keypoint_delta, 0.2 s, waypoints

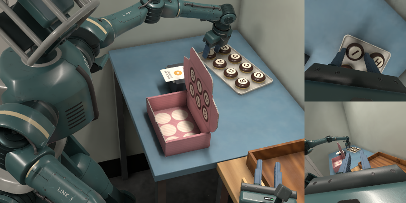R 248 752 657, 22 0 98, 98 -1 -22, 28. L 228 1026 1520, -19 96 22, 77 1 63, 57. Base. Camera 1877, -1 65 76, 100 1 0

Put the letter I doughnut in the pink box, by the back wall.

L498507502501500500501500500 B500500500
